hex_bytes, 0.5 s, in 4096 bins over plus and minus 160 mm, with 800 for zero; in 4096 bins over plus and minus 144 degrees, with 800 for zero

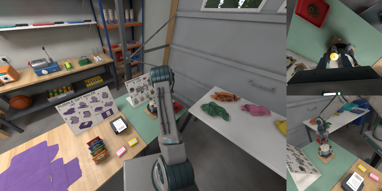R 166 670 647, 0 100 0, -27 0 -96, 42. Base. Camera 822, 0 68 73, 100 0 0

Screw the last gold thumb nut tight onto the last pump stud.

8178265EE8008007F99E6800800800
